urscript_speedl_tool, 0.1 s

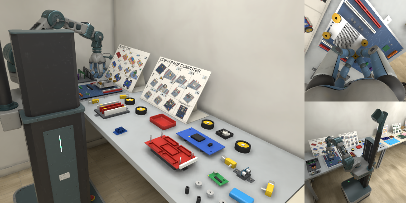R -351 453 1503, 0 100 0, -84 0 -54, 14, tips 0 -16 157, 17 0 157, 0 17 157, -16 0 157. Base. Camera 558, 2 39 92, 100 -5 0

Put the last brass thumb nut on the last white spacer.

speedl(in_tool([0.000, 0.000, 0.000, 0.00, 0.00, 0.00]), a=5)
rq_move(255)
set_thumb([0.000, 0.000, 0.000])
set_index([0.000, 0.000, 0.000])
set_middle([0.000, 0.000, 0.000])
set_ring([0.000, 0.000, 0.000])
set_base([0.066, 0.000, 0.02])
